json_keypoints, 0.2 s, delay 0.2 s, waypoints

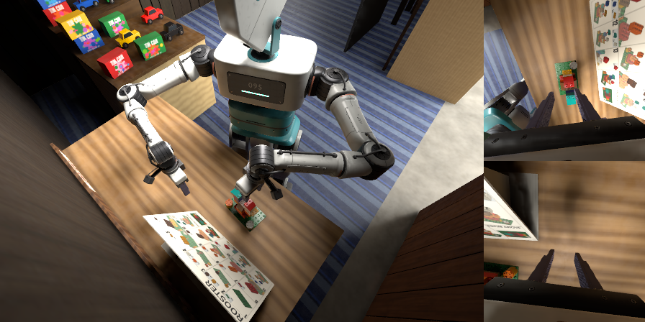R 448 -220 83, 0 0 -100, -46 -89 0, 51. L 426 80 196, -6 -13 -99, 89 -46 0, 51. Base. Camera 749 195 938, -50 -22 -84, -34 94 -4
{"right": {"points": [447.9, -219.9, 203.1, 464.4, -188.2, 83.1, 431.7, -251.6, 83.1]}, "left": {"points": [433.6, 95.6, 314.8, 457.7, 63.5, 196.2, 394.3, 96.4, 195.9]}, "base": [0.0, 0.0, 0.000]}

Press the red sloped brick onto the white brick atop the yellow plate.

{"right": {"points": [447.5, -219.3, 203.8, 464.2, -187.6, 83.9, 430.7, -250.6, 83.8]}, "left": {"points": [413.1, 98.5, 340.8, 444.7, 61.6, 222.2, 365.0, 104.2, 222.1]}}
